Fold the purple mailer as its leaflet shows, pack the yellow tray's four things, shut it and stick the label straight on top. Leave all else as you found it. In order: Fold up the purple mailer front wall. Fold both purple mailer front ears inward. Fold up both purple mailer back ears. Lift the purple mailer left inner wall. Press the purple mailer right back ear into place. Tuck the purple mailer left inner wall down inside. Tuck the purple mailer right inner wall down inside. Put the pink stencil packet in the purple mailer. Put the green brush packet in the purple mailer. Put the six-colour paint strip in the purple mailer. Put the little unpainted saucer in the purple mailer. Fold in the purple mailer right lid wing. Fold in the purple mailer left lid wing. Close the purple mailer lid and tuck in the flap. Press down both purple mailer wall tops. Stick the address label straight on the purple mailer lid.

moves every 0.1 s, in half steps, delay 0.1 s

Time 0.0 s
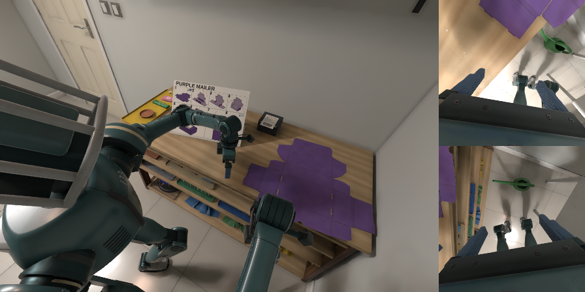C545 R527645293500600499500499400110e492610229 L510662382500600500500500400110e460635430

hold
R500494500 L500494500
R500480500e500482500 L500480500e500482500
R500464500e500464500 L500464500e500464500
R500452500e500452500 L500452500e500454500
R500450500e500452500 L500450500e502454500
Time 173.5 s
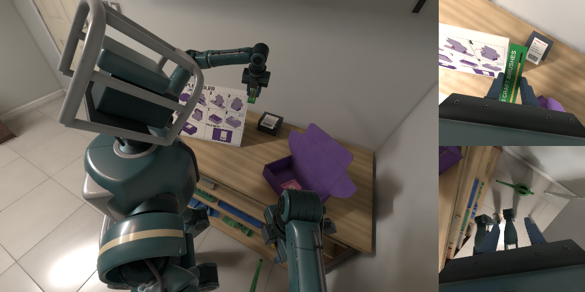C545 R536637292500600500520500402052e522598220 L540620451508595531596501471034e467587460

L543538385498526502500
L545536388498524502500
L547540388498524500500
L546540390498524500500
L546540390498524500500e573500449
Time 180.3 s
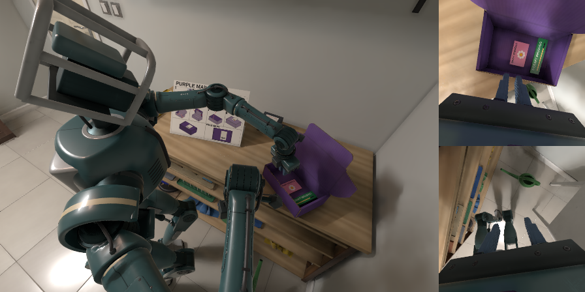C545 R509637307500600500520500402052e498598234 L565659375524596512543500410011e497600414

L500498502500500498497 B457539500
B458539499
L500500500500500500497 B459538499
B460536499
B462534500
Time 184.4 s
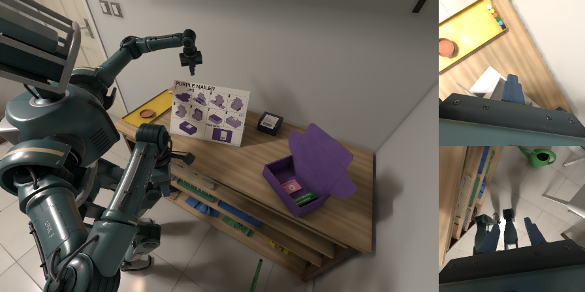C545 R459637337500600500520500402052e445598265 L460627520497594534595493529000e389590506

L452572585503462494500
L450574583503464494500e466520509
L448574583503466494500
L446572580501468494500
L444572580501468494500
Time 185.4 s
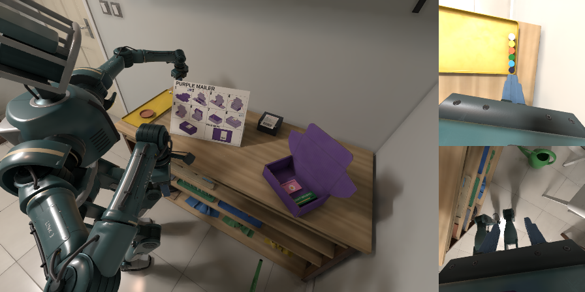C545 R459637337500600500519500402052e445598265 L431664563485594531559484579000e375603510

L460538544501484496500
L485512516
hold
hold
L500500500
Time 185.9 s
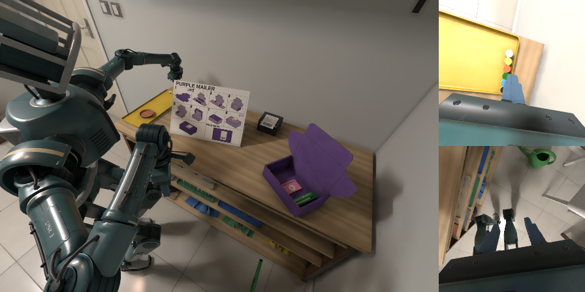C545 R459637337500600500519500402052e445598265 L422672573484594529548482586000e375605510

hold
L500502498
hold
L500502498
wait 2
L507528505
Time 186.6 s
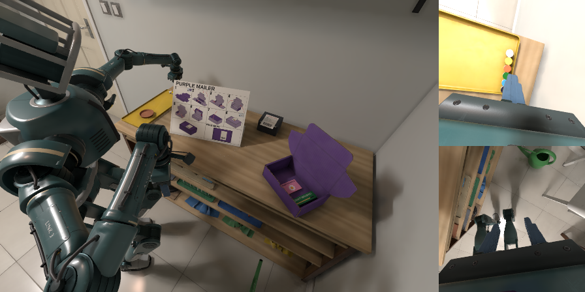C545 R459637337500600500519500402052e445598265 L422673572484594529548482586000e374605510

L512554512e537508494
L512564512
L509554509
L504540503
L502524500
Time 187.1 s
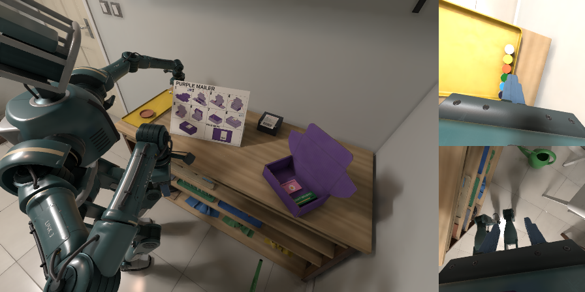C545 R459637337500600500520500402052e445598265 L424683574484594529548482586000e383608509

L500512500
L500504500
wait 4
L500502500
hold
L500504500
hold
hold
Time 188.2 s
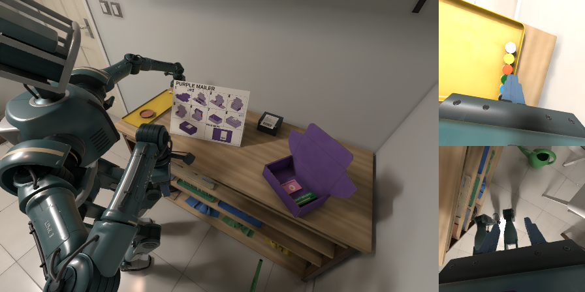C545 R459637337500600500519500402052e445598265 L424688575484594529548482586000e384610509

hold
L495506495
L490504488
L486504486500500500500
L486504488
L488504486
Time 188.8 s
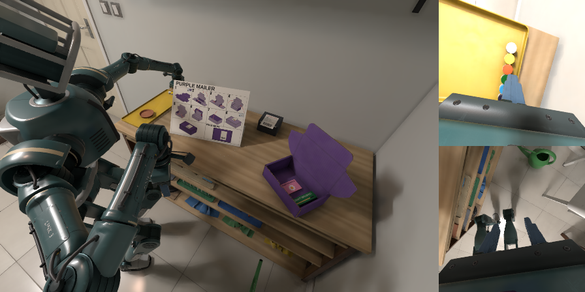C545 R459637337500600500520500402052e445598265 L423688572484594529548481585000e381609509

L488504486500500500500
L491504491
hold
hold
L498490500
L498476500500500500514
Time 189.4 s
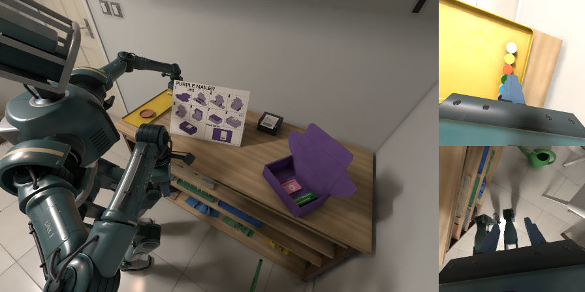C545 R459637337500600500519500402052e445598265 L421688570485594530548481585000e376608510

L496472497
L495478493500500500526
L495482491
L493482491500500500522
L493482491
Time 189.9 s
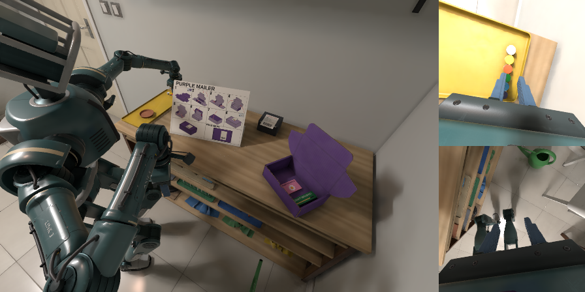C545 R459637337500600500519500402052e445598265 L420683569485594530549481585025e372606510

L495486493
L497492495
hold
hold
hold
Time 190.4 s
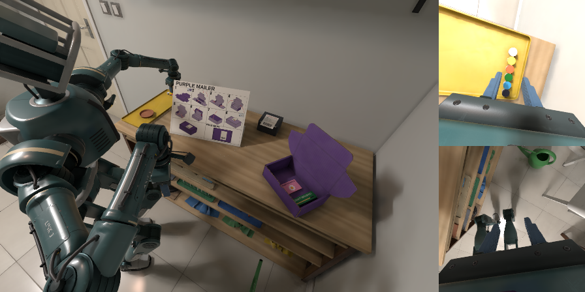C545 R459637337500600500520500402052e445598265 L419679567485594530549481585043e369606510

L500522502500502502500
L497544504
L497550504500502502500
L500540500
L500526498
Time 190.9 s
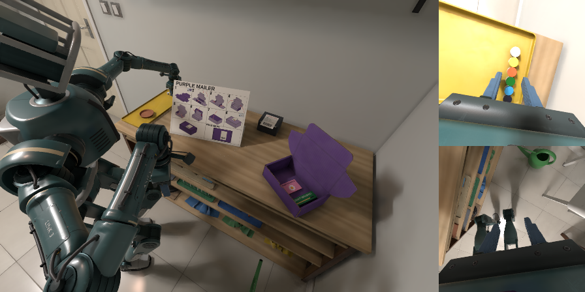C545 R459637337500600500520500402052e445598265 L419686568484594530550482585043e372607510

L500518500
hold
hold
hold
L500500500500500498497
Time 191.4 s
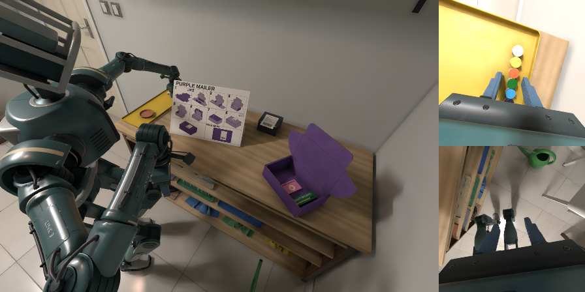C545 R459637337500600500519500402052e445598265 L419690568484594530550482585043e373608510

hold
L500500500500500500497
hold
L500500500500500500497
hold
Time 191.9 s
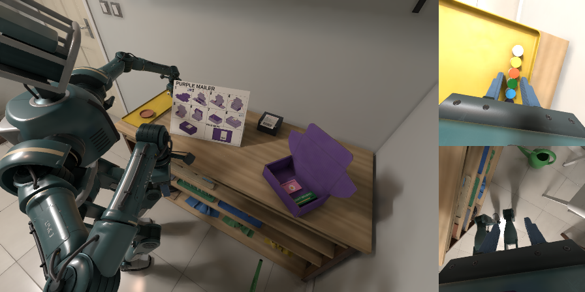C545 R459637337500600500519500402052e445598265 L419690568484594530550482585037e373608510

L500500500500500500497
hold
L500500500500500500497
hold
L500500500500500500497
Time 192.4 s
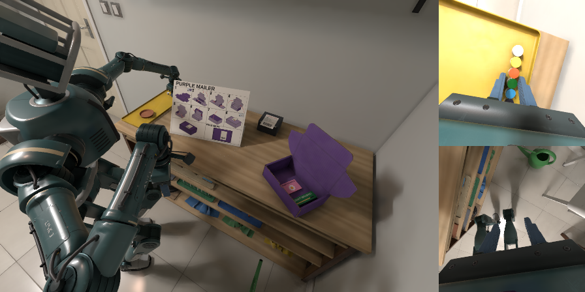C545 R459637337500600500519500402052e445598265 L419690568485594530550481585028e373608510

hold
L500500500500500500497
hold
L500500500500500500497
hold
L500500500500500500497
L500500500500500500497
L500500500500500500497
L500500500500500500497
L500500500500500500497
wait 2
L500476500
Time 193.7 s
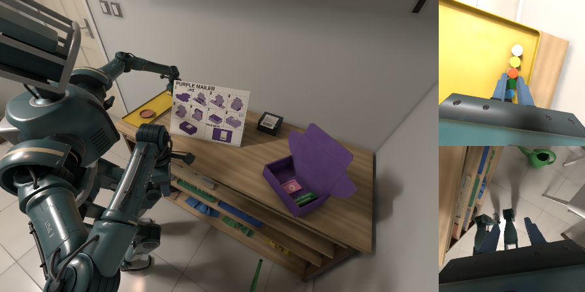C545 R459637337500600500519500402052e445598265 L419690568485594530550481585021e373608510

L500448498500502500500
L502422498498502500497
L507406497498502500500
L520396487498508502497
L530392475499512504500
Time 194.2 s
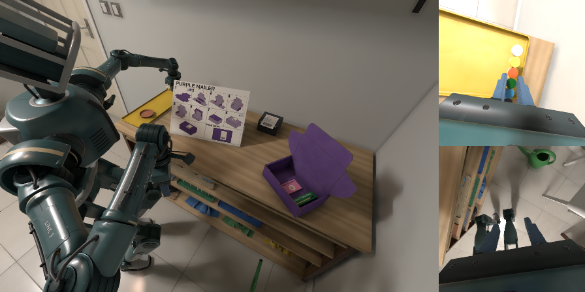C545 R459637337500600500519500402052e445598265 L419675568485595529551482584021e368605510

L540394464499516504500
L544400456497518504500
L547404447497520504500
L548408441497520504500e523478498
L547412435497522504500e523476498
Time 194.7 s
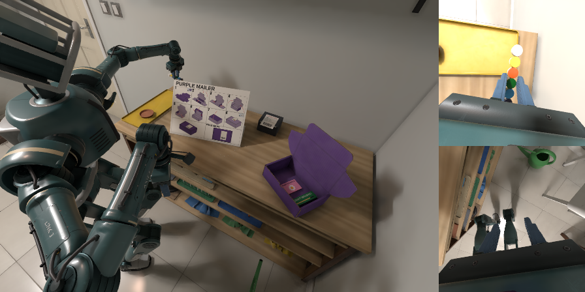C545 R459637337500600500519500402052e445598265 L429649558487595530563485576021e369602510

L546416430497522504500e527472496
L544420426497524504500e529476497
L547422423498526502500
L548428419500530502500
L550432415500532502500
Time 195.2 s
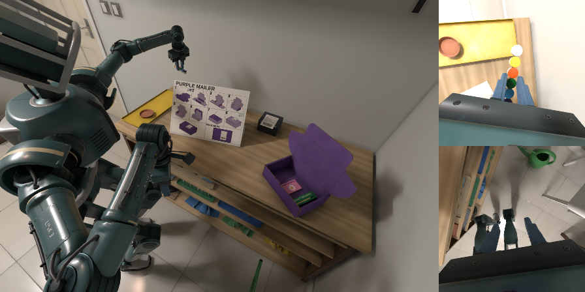C545 R459636337500600500519500402052e445598265 L440628541491595530577487563021e376595510

L551440409500536502500
L552448407500540502500e543468487
L552460401499546504500e539472486
L551472397501552504500e541474484
L548488392502554502500e533474485
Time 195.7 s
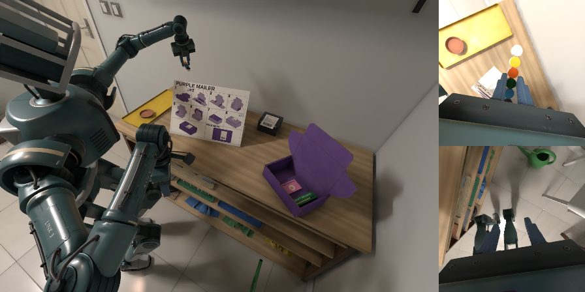C545 R459637337500600500520500402052e445598265 L455612515501595532595489530021e386588507

L542500389502552500500e529474484
L535510386504550503500e531480485
L527516393504544503500e535486483
L517512432502528502500
L506506475
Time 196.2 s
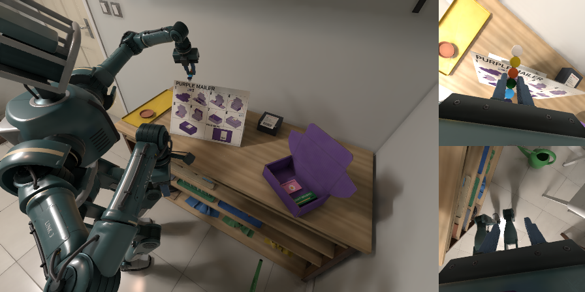C545 R459637337500600500519500402052e445598265 L465611487514594533598491484021e395583503

hold
hold
hold
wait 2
L500498502
hold
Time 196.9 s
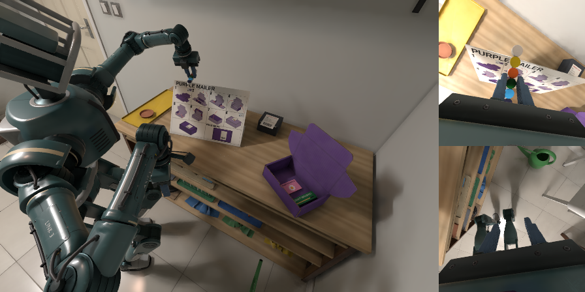C545 R459637337500600500520500402052e445598265 L466612483515594532598491480021e396582502

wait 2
B501499501
B504496502
B507491505
B511486508
B515482511
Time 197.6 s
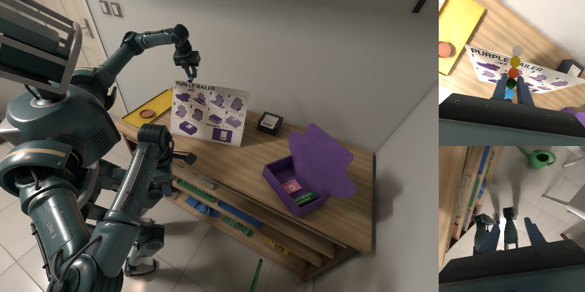C545 R460636336500600500520500402052e447598264 L466612483515594532598491480021e397582501

B519479513
B522475516
B524471518
B527468519
B529466521
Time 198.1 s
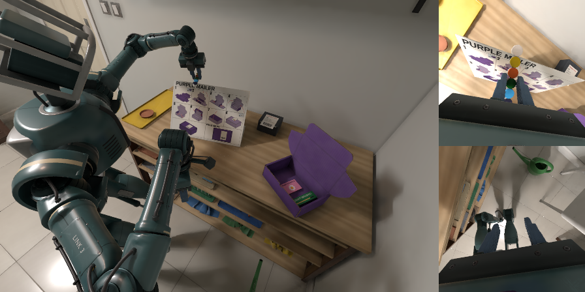C545 R475637331500600500525500403052e465598259 L473612478513594532599491486021e403582493

B531464522
B532463523
B533462523
B534462524
B533462524
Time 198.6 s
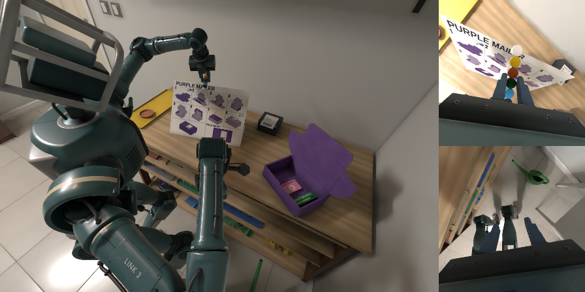C545 R498637325500600500533500406052e494598252 L485612472510594533599491494021e413582480

B532462523
L500500500 B531463522
B530465521
B528468520
B525471519
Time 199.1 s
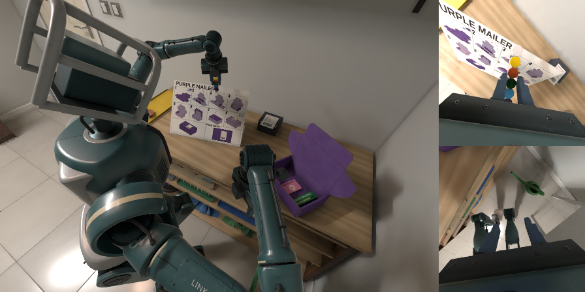C545 R522637321500600500541500409052e524598248 L497612465507594534600491502021e425582468

B522474517
B519478514
B516481511
B513486508
B509490506
